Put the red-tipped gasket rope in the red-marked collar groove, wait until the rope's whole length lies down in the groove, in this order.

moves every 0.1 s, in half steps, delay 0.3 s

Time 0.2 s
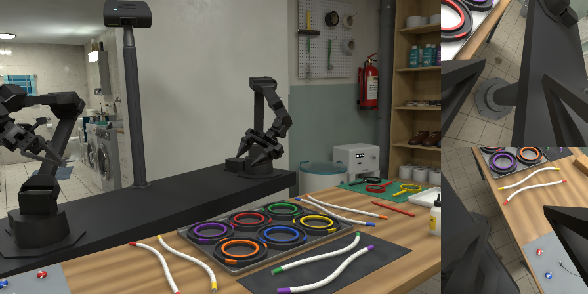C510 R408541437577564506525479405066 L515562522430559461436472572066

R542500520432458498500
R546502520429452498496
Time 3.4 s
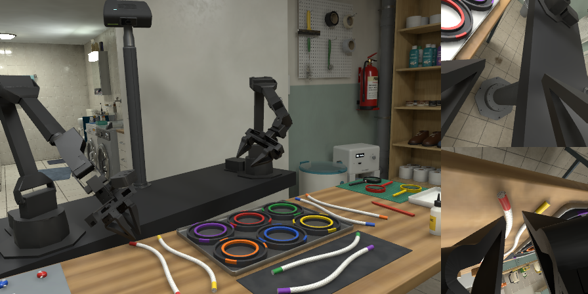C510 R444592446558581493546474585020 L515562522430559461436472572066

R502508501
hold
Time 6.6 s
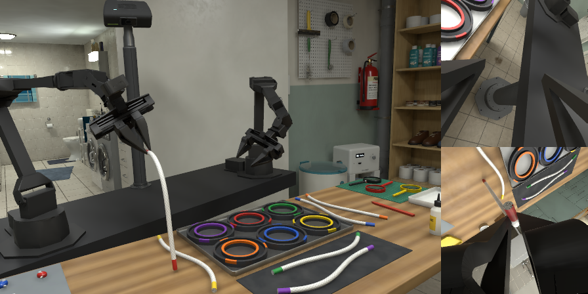C510 R457536433557579476580454539008 L515562522430559461436472572066

R548428549507526488500
R557426570505522487500
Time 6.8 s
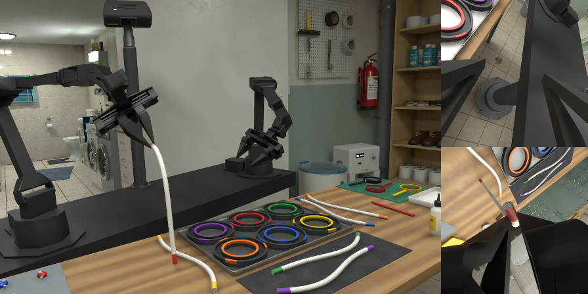C510 R460532433556578473583450527008 L515562522430559461436472572066

R565426588504520489500
R571434608503516490500
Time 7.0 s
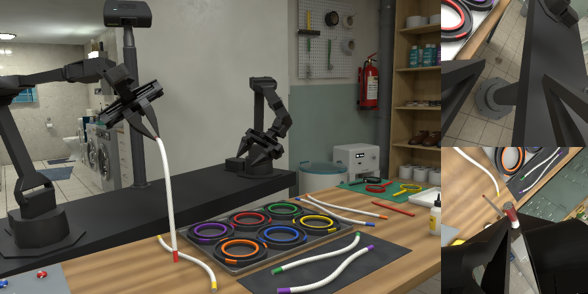C510 R463528435555578470583448518008 L515562522430559461436472572066

R579446627502512492500
R582460638500508493500
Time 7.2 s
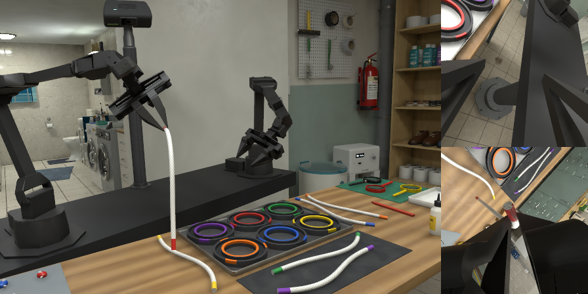C510 R467525440555578469583446512008 L515562522430559461436472572066

R583474645
R579482643499500495500
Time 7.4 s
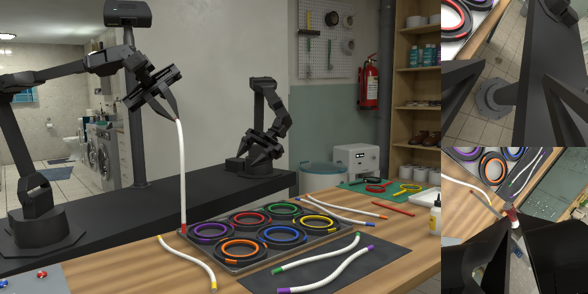C510 R474520451554577467583444506008 L515562522430559461436472572066

R575486638
R566486626
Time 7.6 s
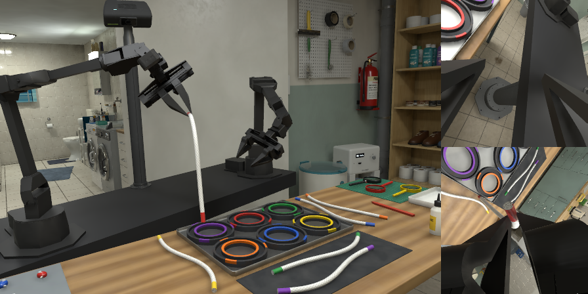C510 R481519462554577466583444504008 L515562522430559461436472572066

R558486612
R546486592
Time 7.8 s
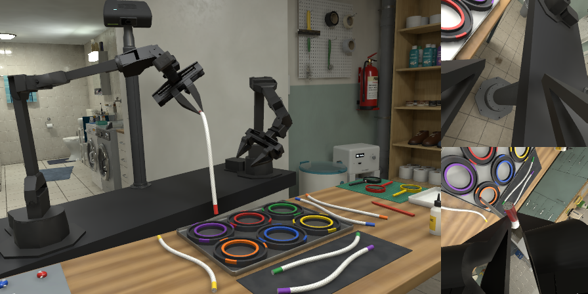C510 R485519471554577466583444505008 L515562522430559461436472572066

R538484570
R526482547
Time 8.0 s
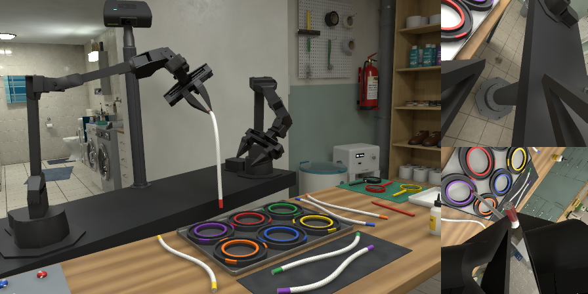C510 R492520483554577466583444505008 L515562522430559461436472572066

R518480529
R509478517
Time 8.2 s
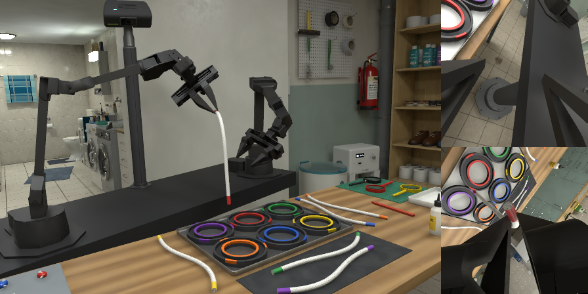C510 R494521488554577466583444505008 L515562522430559461436472572066

hold
hold
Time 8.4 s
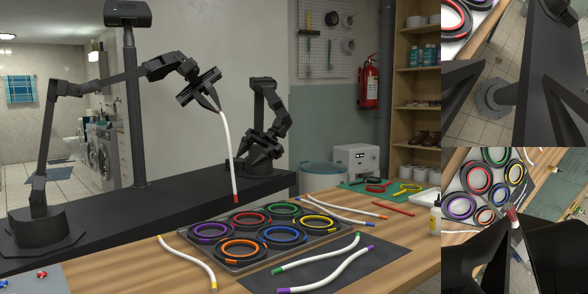C510 R497521492554577466583445506008 L515562522430559461436472572066

hold
hold
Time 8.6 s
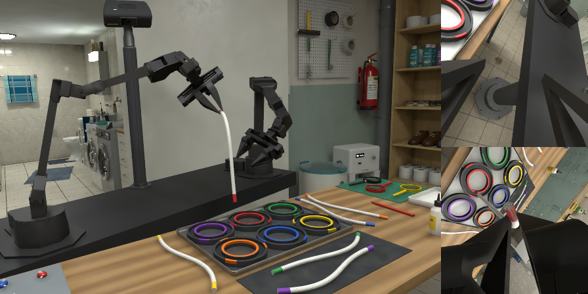C510 R497521493554577466583445505008 L515562522430559461436472572066

hold
hold
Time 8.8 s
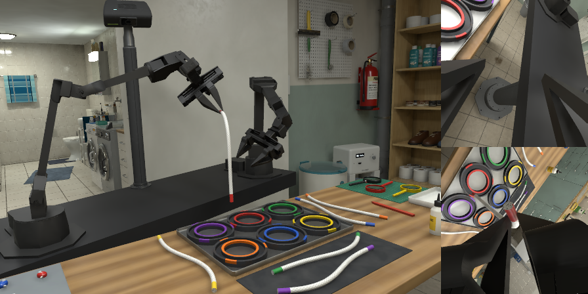C510 R497521493554577465583445505008 L515562522430559461436472572066

hold
hold
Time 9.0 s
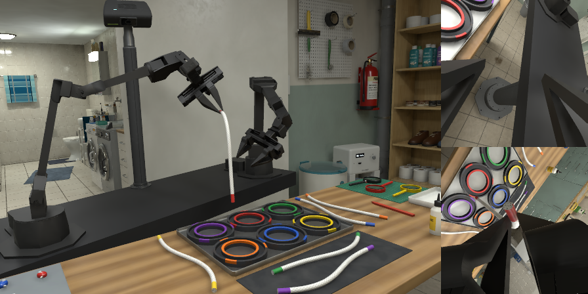C510 R497521493554577465583445505008 L515562522430559461436472572066

hold
hold
